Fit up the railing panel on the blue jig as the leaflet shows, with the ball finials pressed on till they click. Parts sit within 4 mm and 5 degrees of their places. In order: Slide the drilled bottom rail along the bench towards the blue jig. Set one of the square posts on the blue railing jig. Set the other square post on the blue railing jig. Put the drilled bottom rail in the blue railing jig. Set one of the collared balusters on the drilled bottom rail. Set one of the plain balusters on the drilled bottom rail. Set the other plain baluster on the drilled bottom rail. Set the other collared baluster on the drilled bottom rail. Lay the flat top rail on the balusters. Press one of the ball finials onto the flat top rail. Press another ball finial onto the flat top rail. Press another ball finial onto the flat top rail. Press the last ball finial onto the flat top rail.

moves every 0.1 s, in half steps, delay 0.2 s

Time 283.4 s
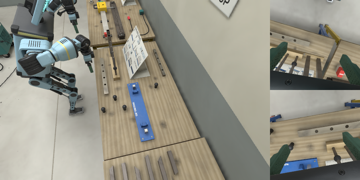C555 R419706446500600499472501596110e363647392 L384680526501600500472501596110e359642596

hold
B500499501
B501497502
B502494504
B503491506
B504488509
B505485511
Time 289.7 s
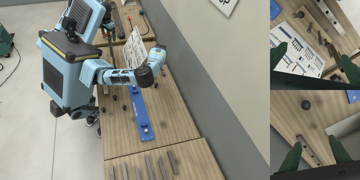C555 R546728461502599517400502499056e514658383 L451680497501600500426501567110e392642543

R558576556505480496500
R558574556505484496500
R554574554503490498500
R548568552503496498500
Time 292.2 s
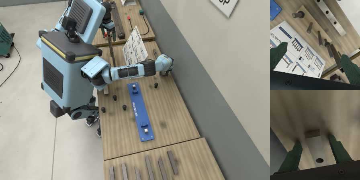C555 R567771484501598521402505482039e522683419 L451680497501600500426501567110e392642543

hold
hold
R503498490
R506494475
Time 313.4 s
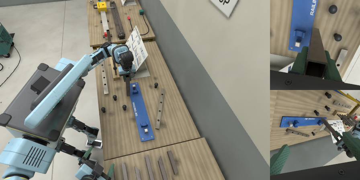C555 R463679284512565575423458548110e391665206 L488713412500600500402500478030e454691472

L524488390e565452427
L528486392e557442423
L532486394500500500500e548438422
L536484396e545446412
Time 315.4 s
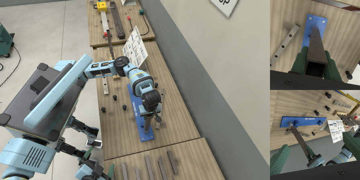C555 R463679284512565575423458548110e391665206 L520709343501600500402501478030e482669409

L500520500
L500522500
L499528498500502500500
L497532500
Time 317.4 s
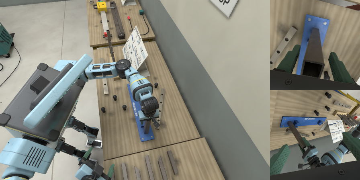C555 R463679284512565575423458548110e391665206 L520720343502600500402502479060e483674410

L486502564501500502500
L483514589
L478518603504500502500
L476518607
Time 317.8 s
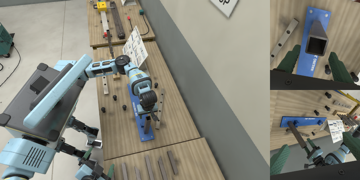C555 R463679284512565575423458548110e391665206 L516719359501600501402501479060e482674423

L476518607504500502500e468504599
L476516607504500502500e463502592
L475512608504500502500e459512587
L475512608504500502500e454514584
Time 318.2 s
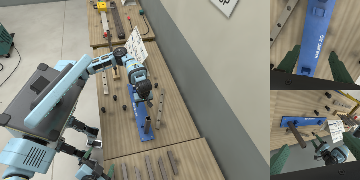C555 R463679284512565575423458548110e391665206 L512723379501600504402502479060e475676444

L475512608504498502500e447512582
L475506608504500502500e444506574
L474504606505500504500
L472504608507500502500
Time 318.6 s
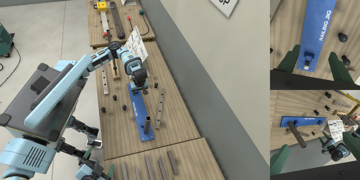C555 R463679284512565575423458548110e391665206 L505725406500600507402501479060e463679462

L474502606506500501500
L472498608506500501500
L472496608506500501500
L471492606507500502500
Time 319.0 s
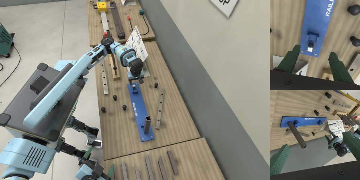C555 R463679284512565575423458548110e391665206 L500725427499599510402501478060e448681476

L471490606507500502500
L470488604507500502500
L468484606507500502500
L467482604506500501500
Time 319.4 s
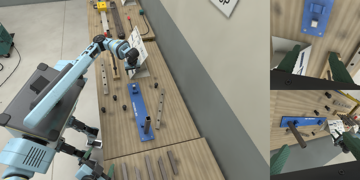C555 R463679284512565575423458548110e391665206 L493723450498599515402501479060e433684485

L464480604507500502500
L463476602507500502500e444514516
L463476599508498501500e447516513
L462476598508498501500e448508508
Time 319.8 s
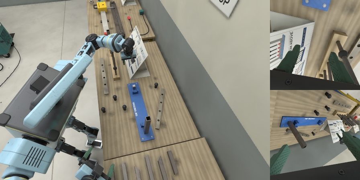C555 R463680284512565575423458548110e391665206 L484718476496598519402501479060e418686490

L461474596507500502500e449494506
Re498494501 L458474596507500502500e448484505
L455474596507500502500e447480503
L454474597507500502500e447472500
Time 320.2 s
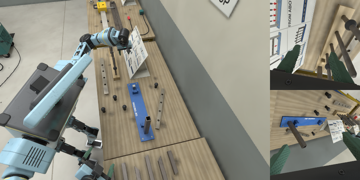C555 R463679284512565575423458548110e391665206 L476713494495597524402501478060e407686491

L452474598506500501500e448460498
L451478596506500501500e451456495
L449478598506500501500e453448491
L448482596506500501500e457442487
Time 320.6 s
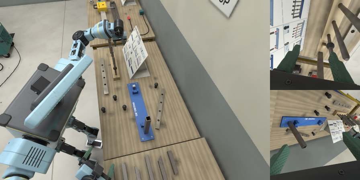C555 R463679284512565575423458548110e391665206 L465707516494596528402500478060e396678491

L448484596507500499500e469460489
L448486596507500499500
L446492597
L445498596503500500500
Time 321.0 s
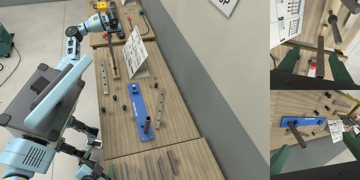C555 R463679284512565575423458548110e391665206 L453703537493595532402500478060e389670489

L447502594
L450504589503500500500
L457508579e519512505
L468512557
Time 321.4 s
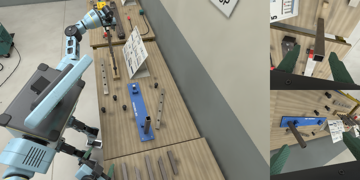C555 R463679284512565575423458548110e391665206 L440703560493594533402500479060e390669489

L481512535
hold
hold
L503500500
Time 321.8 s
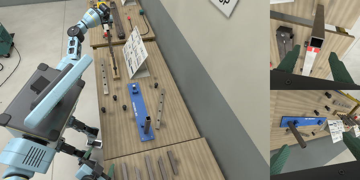C555 R463679284512565575423458548110e391665206 L436705566493594533402500479060e393671490

hold
hold
hold
L500520500
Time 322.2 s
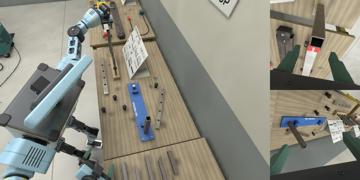C555 R463679284512565575423458548110e391665206 L437705566493594533402500479060e393671490

L498540501
L498554501
L498560501
L500552500
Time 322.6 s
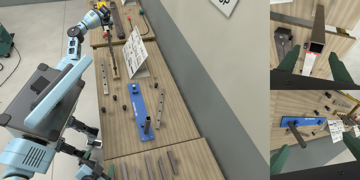C555 R463679284512565575423458548110e391665206 L436714566493594533402500479060e391673490

L500540500e493518501
L500522500
hold
hold
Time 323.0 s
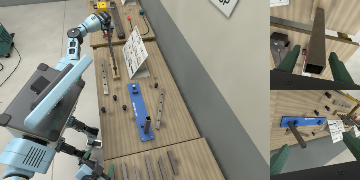C555 R463679284512565575423458548110e391665206 L436721566493594533402500478060e390676490

hold
L500500500500500500460
L500500500500500500460
L500500500500500500460
L500500500500500500460
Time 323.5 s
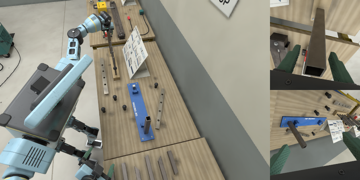C555 R463679284512565575423458548110e391665206 L436721566493594533402500479045e390676490

L500500500501500502469
hold
L500488500500500500500
L498470501
